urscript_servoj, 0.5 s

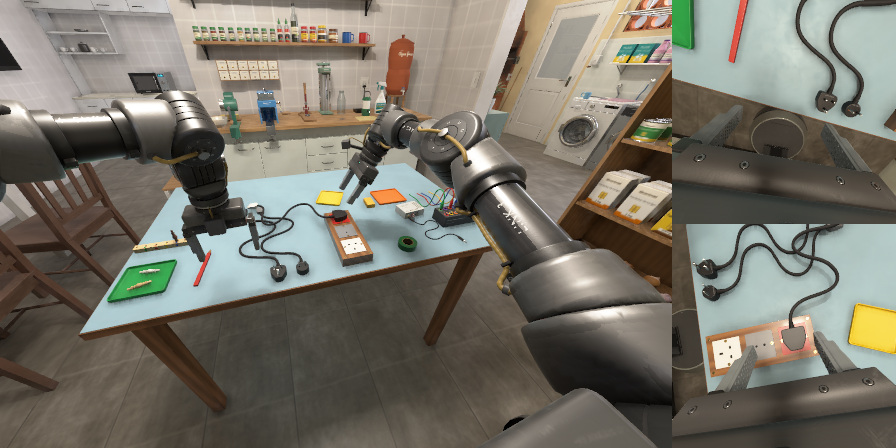R joints 109 17 -143 35 -35 72 56, 741 -278 145, 10 49 -87, 99 -8 7, 80. L joints 118 4 -113 74 -78 32 158, 583 79 139, 0 0 -100, 0 -100 0, 110. Torso joints 586. Camera 132 -29 498, 76 -26 -59, -33 -94 0
servoj([1.9094, 0.2949, -2.4990, 0.6049, -0.6062, 1.2547, 0.9813]) # right
rq_move(71) # right
servoj([2.0552, 0.0622, -1.9734, 1.2910, -1.3569, 0.5652, 2.7619]) # left
rq_move(0) # left
set_torso([0.586])

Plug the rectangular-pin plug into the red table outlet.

servoj([1.9562, 0.3102, -2.5047, 0.6476, -0.6339, 1.2618, 0.9701]) # right
servoj([2.0558, 0.0628, -1.9725, 1.2930, -1.3568, 0.5641, 2.7633]) # left
